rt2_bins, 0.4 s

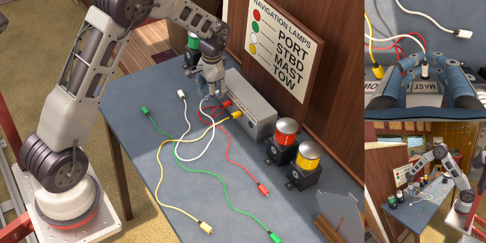R 822 139 59, 0 0 -100, -4 100 0, 0, tips 18 -8 147, 18 8 148, -18 11 146, -18 -14 146. Base. Camera 238 -765 1100, 32 60 -74, 87 -48 -2

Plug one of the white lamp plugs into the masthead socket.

0 136 128 128 128 128 128 255 128 128 128 128 128 128 128 128 128 128 128 128 128 128 128
